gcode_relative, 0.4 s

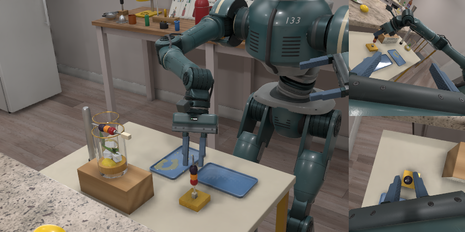R 636 42 128, 46 22 -86, 44 -90 1, 28. L 338 209 278, 53 -82 -20, -74 -57 37, 110. Base. Camera 1349 583 695, -69 -57 -44, -62 78 -6

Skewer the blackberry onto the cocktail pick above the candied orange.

T1 G91 G1 X-0.5 Y0.2 Z1.3 A0.0 B0.0 C0.0 S8.8
